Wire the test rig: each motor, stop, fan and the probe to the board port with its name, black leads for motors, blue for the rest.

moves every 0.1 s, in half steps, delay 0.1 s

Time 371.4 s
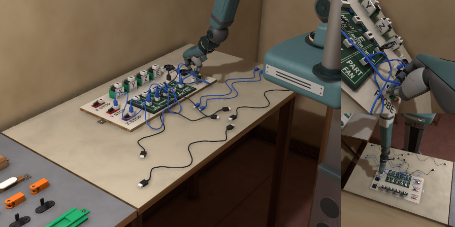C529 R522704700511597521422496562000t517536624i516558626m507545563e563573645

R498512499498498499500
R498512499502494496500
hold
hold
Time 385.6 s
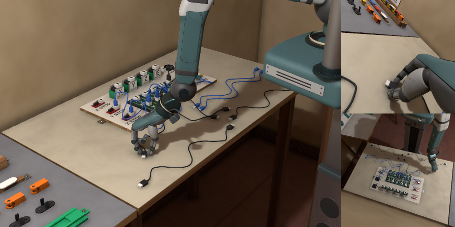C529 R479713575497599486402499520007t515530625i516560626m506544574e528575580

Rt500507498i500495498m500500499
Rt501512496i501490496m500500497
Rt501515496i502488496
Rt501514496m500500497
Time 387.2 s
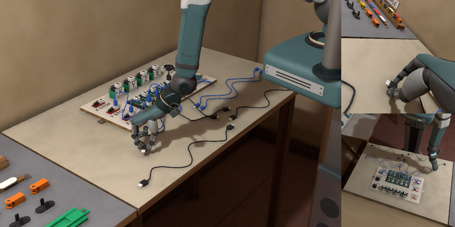C529 R479708575496599486402499520005t515532624i516559625m506545565e530571580

R499450549494518503500
R499432565490526506500
R498422576490530506500
R498422580489530508500
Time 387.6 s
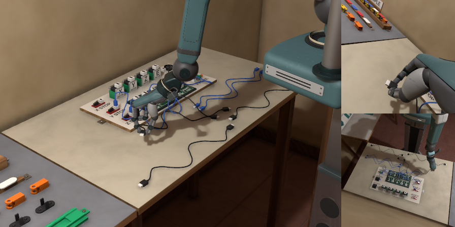C529 R478697586491598482406497534005t515532624i516559625m506544566e533563585

R498430585491530509500t501507499i501493498
R498442589491532509500t501509498i501491497m500500499
R498458594488534510500t501506499i501494499
R499474595488534510500
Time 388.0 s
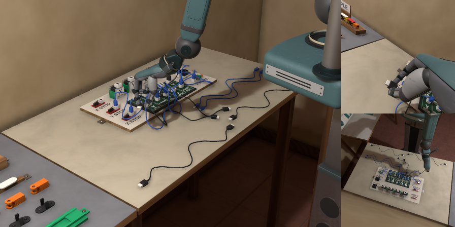C529 R477683602481596478416495554005t515532625i516559625m506544565e541552594

R498488597490534510500i501494498m500500501
R498494597489534512500
R498498598489534512500
R499498599491532513500
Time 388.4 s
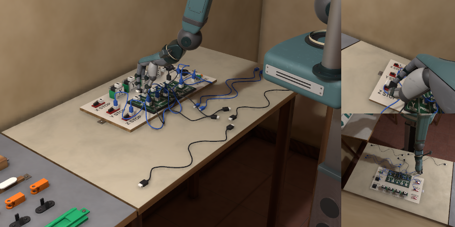C529 R476680621468592476432495573005t515531625i516559625m507544566e543552603

R500498602491532513500
R499498604490532515500
R499500604490532515500
R500500606490532515500t501508498i501493498
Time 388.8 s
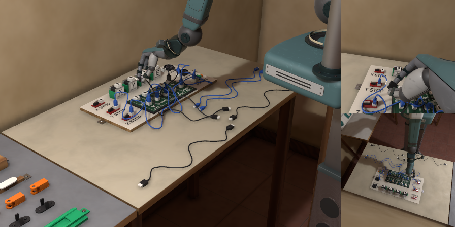C529 R475680641454586479451495587005t515531625i516559625m507544566e545555612

R501514605490530515500t501506498i501494498m500500499
R500534598492528516500
R500564577493522512500t500507498i501493498
R501588548495514509500t500509498i501492498
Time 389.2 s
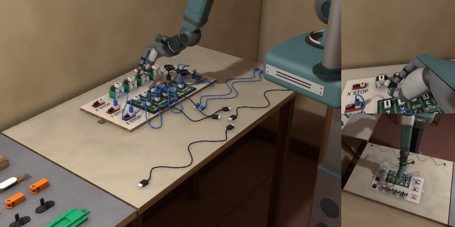C529 R474684661441579484470498595005t516531624i516559625m507544565e546563622

R503592524t500510498i501491498m500501499
R505576512501502503500t500511497i501489497m500501498
R501552507t501512497i502488496
R497536501t501510497i502489496
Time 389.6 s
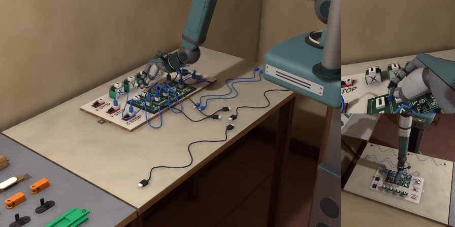C529 R474701666438577485475498597005t515532625i516559626m507545564e543579627

R494526499t500507498i501493497
R494522499t500506498i501494498m500499501
R496518500m500499502
R498518499t500508498
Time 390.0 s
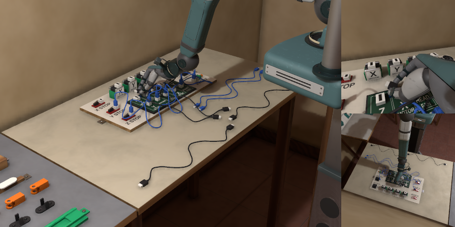C529 R472706666438577485475498597005t516531625i516559625m507545564e542586628

R501518498t500509498i501493498
R503516499t499510498i501491498m500500499
R500516500t499511497i502490497
Rt498511497i502488496m500501498
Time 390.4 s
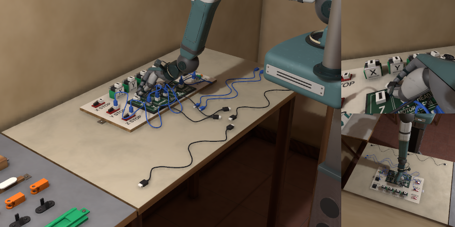C529 R472707666438577485475498597004t519533624i516560626m507544564e541588628

R500508500t497512496i502486495
R502496501
R505484498504496493500
R514472496511488488500
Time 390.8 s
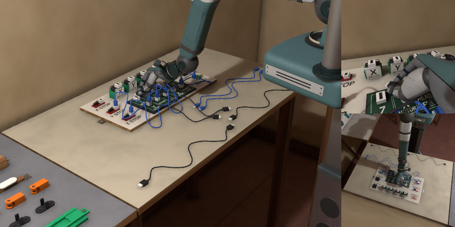C529 R472707666438577485474498597004t518534624i516560626m507545563e541588628

R517468493517482482500t499510497i502489496
R514474496520478479500t499506499i501492498
R509482500520476479500t499505499i501494498m500499501
R505488503522476480500m500499502
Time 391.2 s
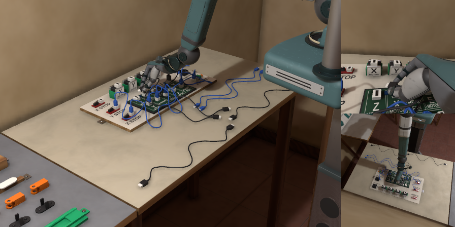C529 R475702665451586487461491592005t516532625i516560626m507545563e543580627

R504490505522476480500
R504494505521476482500t500507498m500500502
R503496506523476483500
R503498506525476484500
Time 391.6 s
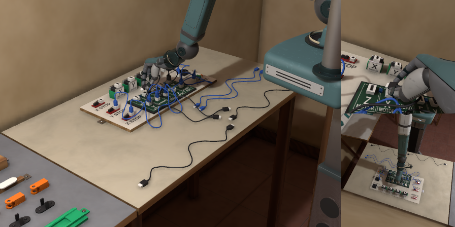C529 R477700667464593494445484582005t515532625i516560625m507544565e543577627

R503500506524476485500
R504500505521480486500
R503500504516484491500
hold
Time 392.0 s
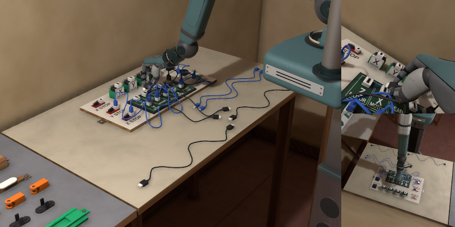C529 R478700668474597505431478569005t516532624i516560625m507544566e544576627

hold
hold
R503506499i501493498
R503512499t500507498
R501514503i501492498
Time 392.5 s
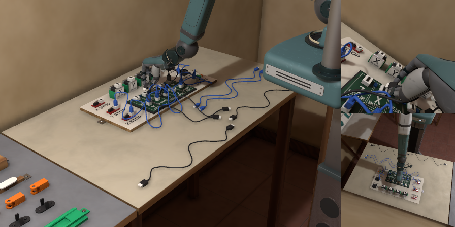C529 R478701668475597506429477567005t516532624i516560625m507544566e544577627

R501510503
R505508498
R511504492
R502502496
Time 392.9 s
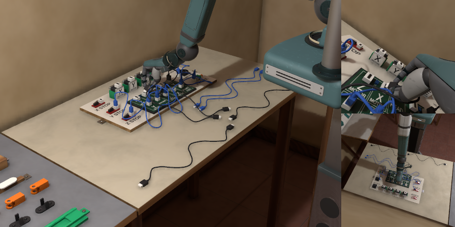C529 R479703668475597506430477567005t515532624i516560626m507544566e543578628

R492502502
R496502498
R504502493t501508498m500500499
R499502497t501509498i501490497
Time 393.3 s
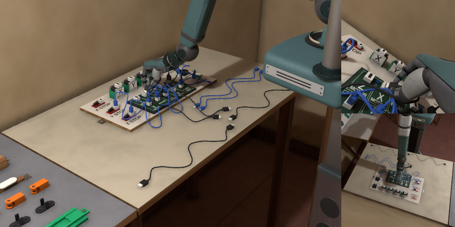C529 R479703668475597506429477567005t515532624i516560626m507544566e543579627

R492502502t501511497i502489496m500500498
R496504498t501512497i502488496
R505504491t501513496i502487495m500501498
R504504493t502515495i502485495
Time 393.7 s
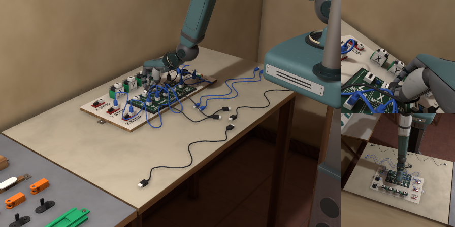C529 R479703668475597506429477567004t514533624i516559625m507544564e543579627

R497504496
R492504498495498493500
R490502497491498486500
R489502494488498484500
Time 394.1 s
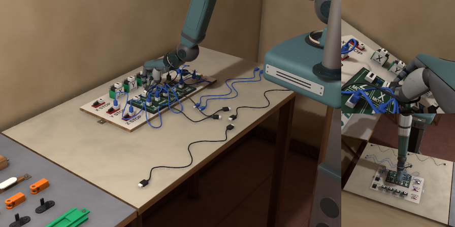C529 R479703667476597505429479567004t515534624i515561626m507545563e543578627

R489502492488498484500
R487502491489498483500
R487504491488500484500
R490506490485508494500
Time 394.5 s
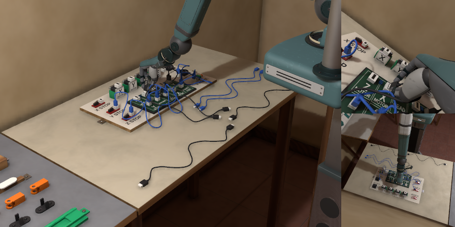C529 R477703667487599498427492567004t514534624i515561626m507545563e543577626

R496506491486516504500
R497506494495506502500
R497508496505492496500
R496510498505492496500
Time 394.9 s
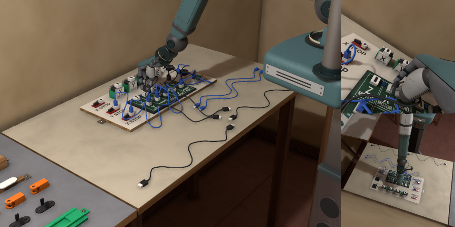C529 R476703666488599491430498572003t512535624i515561626m507545563e543577626

R499510502500502500500
hold
R498508499497502501500
hold
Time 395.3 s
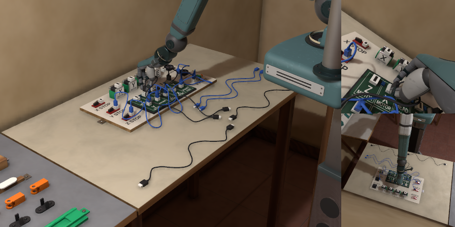C529 R476703666489599492429497570004t513534624i515560626m507545563e543578626

hold
R497508496501496498500t504517495i504481493m500500501
R497510494502492496500t505530487i506469485m500499502
R497512494505490496500t508539479i509460476m500499501
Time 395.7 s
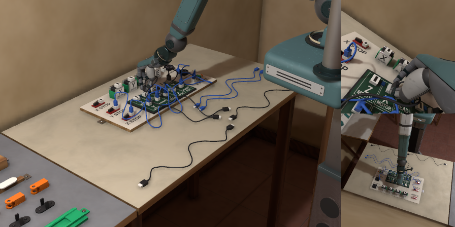C529 R476703666489599492429498570004t513534624i516560626m507545563e542578626

R498514495505492496500t507540479i507460475
R500516496497502501500m500500499
R500518496493510505500
R500520496497502501500t508540478i509460475
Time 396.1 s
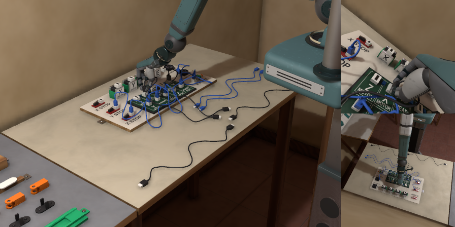C529 R476704666491599494426497567002t513535624i516559625m507544563e542578626

R500522496503492495500
R501520494
R501520494498502499500
hold
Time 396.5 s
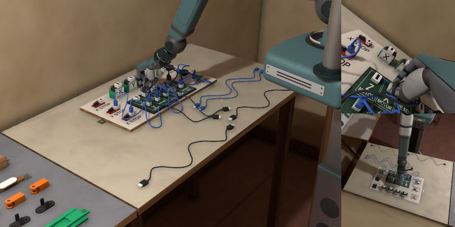C529 R476705666491599495426497567002t513535623i516559625m507545563e542579626

R500520496
R500520496498500499500
hold
hold
R500512500499498497500t508539480i509460476
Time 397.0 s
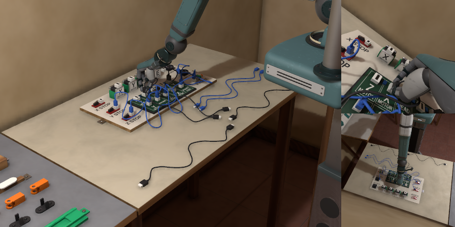C529 R476705666490599494427497568002t513535623i516559625m507545563e542579626

R503504504500498496500t506530487i506469484m500500502
R502498505t503509497i502490496m499499507
R501490503t502494500i500506499
R502476501t502492501i499508500m499499509
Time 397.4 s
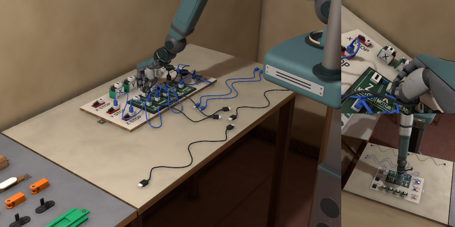C529 R476704666492599494426498567003t514534624i516559625m507544565e542578626

R500458500t501492500i498508500m500500507
R500440496i499505501
R501430489499500502500t500499500i500501500
R503416477498502504500i500499500
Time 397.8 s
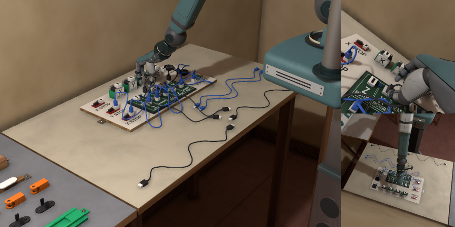C529 R476697666492599494426498567014t515526624i515568625m506543574e544572625

R505412460497502505500
R510432430494502511500
R511462406492502514500
R513488394490502515500
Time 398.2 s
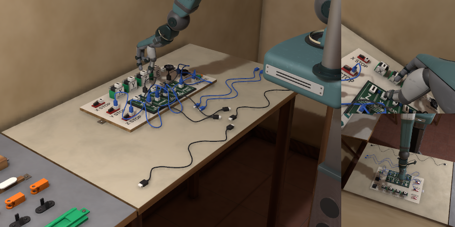C529 R477681658487599492427496568014t515526624i515567625m506543575e548557619

R514498389490502515500
R513502387489502517500
R513502387487500516500
R513502387487498516500
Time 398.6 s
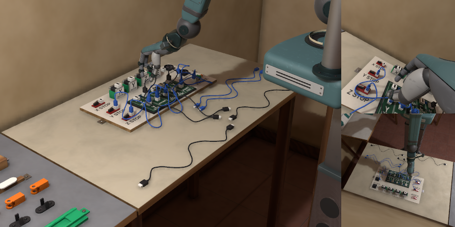C529 R480679636475596486429492570014t515526624i515567625m506543575e547551610

R513502387487498516500
R513506387485496515500
R514512389484496514500
R513520391484494514500
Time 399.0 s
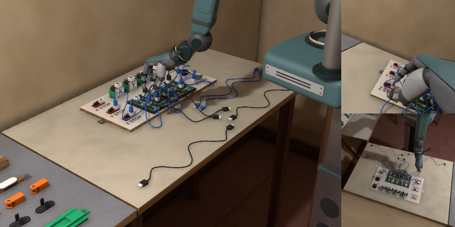C529 R482679613465591477429491570014t515526624i515567625m506543575e544550601

R513528391484494514500
R512536393482492513500
R511542395483492511500
R511544395483490511500
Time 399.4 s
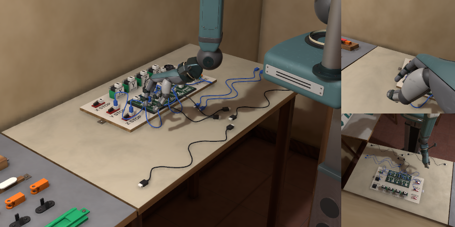C529 R485684592458584466427492568014t515526624i515567625m506543575e538556591

R512544396481490510500
R513544398481490510500
R513546398479490509500
R512552400479490509500
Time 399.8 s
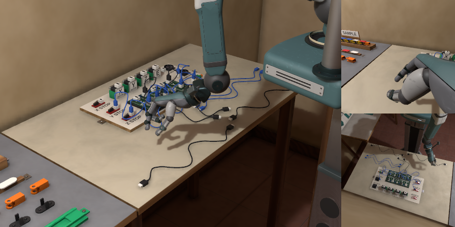C529 R487693571455576453423494564014t515526624i515567625m506543575e531569579

R511556406480490508500
R508552421484490505500
R507544440489492503500
R504526466
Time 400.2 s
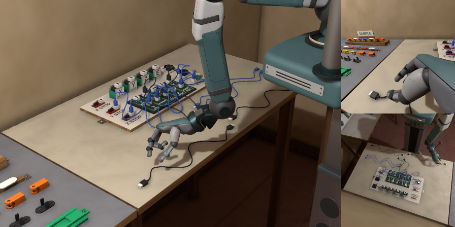C529 R489703552455566440419499559014t515526624i515567625m506543575e527584567

R502508488497498501500
hold
hold
R493504496
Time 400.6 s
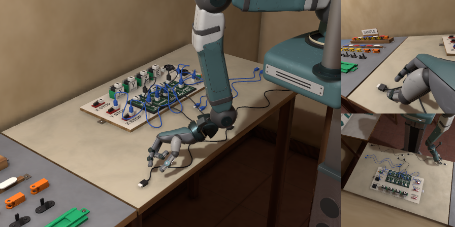C529 R490706547456564437418499557014t515526624i515567625m506543575e527588564

R485508490500498500500
R477512483
R475514480500496500500
R477518479500496500500
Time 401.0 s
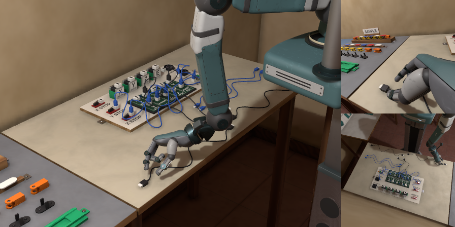C529 R486708545457564437417500556014t515526624i515567625m506543575e527589563

R482520479500496500500
R485520481500496500500
R489518483
R494514490500498500500
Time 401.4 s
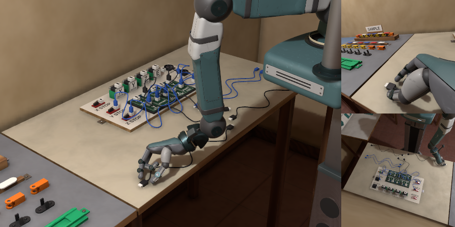C529 R483712540458564436416499554014t515526624i515567625m506543575e527593560

R499508497
R500504500
Rt499500500
hold
Rt498501500
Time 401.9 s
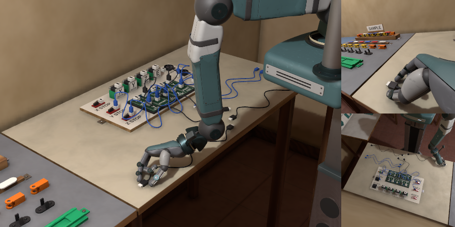C529 R482713540459564435415499553013t516527624i515567625m506543575e527594559

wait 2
Rt499505500i500495500
hold
Rt499505500
Rt498505500i500494500
Rt498505500i500494500
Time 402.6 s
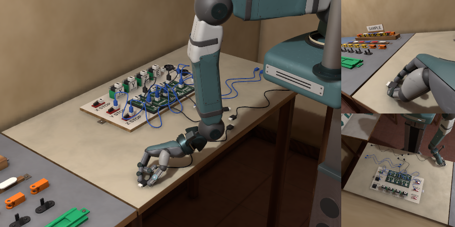C529 R482713539459564435415499553008t517531625i516563626m506543575e527594559

Rt498505500i500494500
Rt499504499i500496499m500500499
Rt499508497i501492497m500500497
Rt500512495i502487495
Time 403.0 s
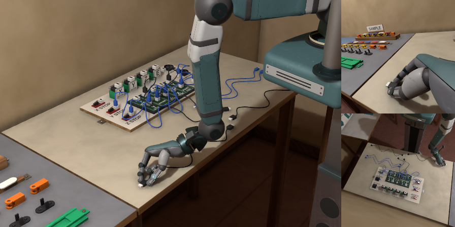C529 R482713540458564435415499553005t516532625i515561626m506543574e527594560

Rm500500497
Rt500513496i502487496m500500497
Rm500500497
R502500501m500500497
R502494501
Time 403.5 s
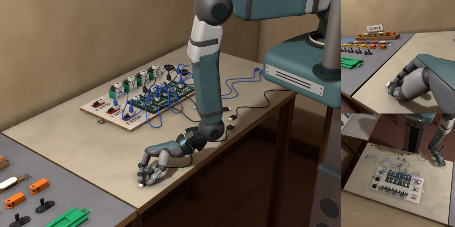C529 R482713540459564435415499553004t516533624i516560626m506544570e527594560

R502484501m500500497
R500470500t500509498i501490497m500500497
R500470500t500506499i501493498m500500497
Rm500501498
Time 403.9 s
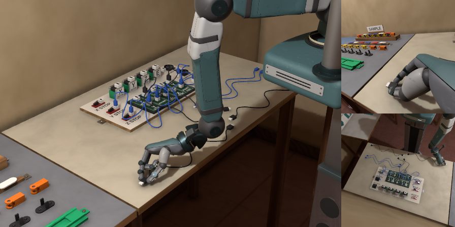C529 R482710540459564435415500553004t516533624i515560626m506544567e527591560

hold
Rt501507498
hold
R500494513500502500500
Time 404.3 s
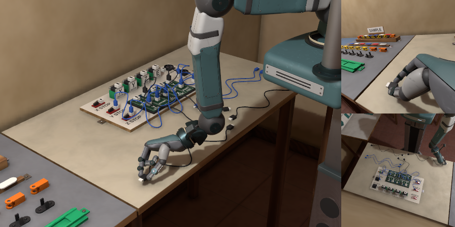C529 R482709540459564435415500553005t515533625i515560626m507545565e528589560

R496482537503506499500
R493470564503512499500
R491460586504518497500m500499501
R489456598504520497500
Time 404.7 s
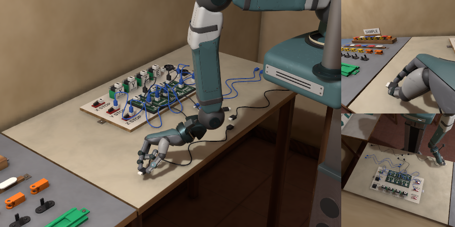C529 R481705546456565438418499557005t516533625i515561626m507545565e527586564

R487452602504520497500t501507498
R488454604504520497500
R488452604505520496500i501494498
R489454605505520496500
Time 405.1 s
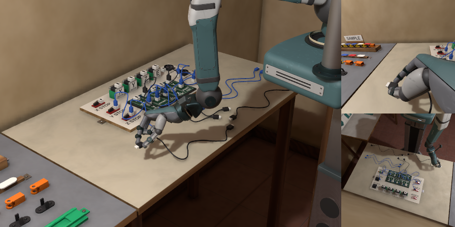C529 R478696567449568446427499568004t516533625i515561626m507544566e528575577

R488454604505520496500i501493498
R487456606504520497500i501493498
R487458606504520497500
R487464609505518496500t502506498
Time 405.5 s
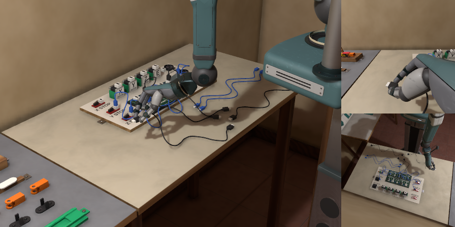C529 R476687588445570456437499577004t516533624i516561626m507544566e533565589

R488472612505518496500t502507498
R487482613505518496500
R486490615503518495500
R486494615503518495500t500506499
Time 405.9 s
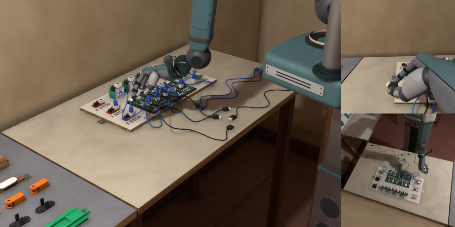C529 R473681610441573465447499585004t517533624i516561626m507544566e538559600

R488494616503518495500t500507499i501492498
R488494616503516495500t500509498i501491497m500501499
R487496618503516495500t501510497i502490497m500501498
R487508613503514495500t501511496i502489496
